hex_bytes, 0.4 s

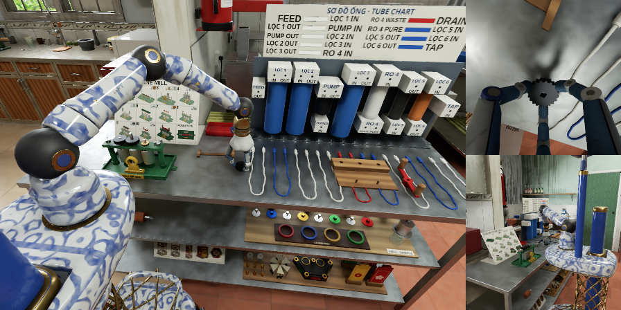R 36 610 760, 1 100 0, 99 -1 -13, 43, tips 0 -29 146, 25 15 146, -26 15 146. Base. Camera 649, 0 59 80, 100 0 0

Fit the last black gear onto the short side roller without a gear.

7FA7B85E18077FB59ACDA800800800800800800800800800800800800
